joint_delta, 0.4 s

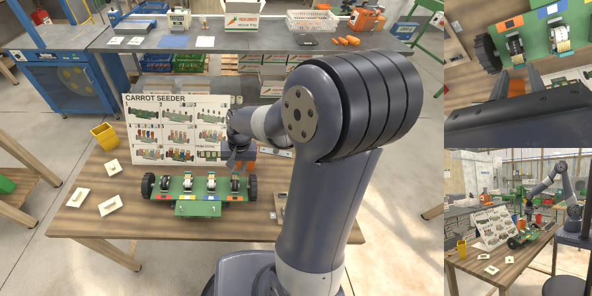R joints -18 26 102 0 53 17, 419 119 136, -1 -1 -100, -2 100 -1, 35. Torso joints 534. Base. Camera 18 157 716, 65 2 -76, 4 -100 0

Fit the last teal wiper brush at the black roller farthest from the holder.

R605455544498495401500 B500500500
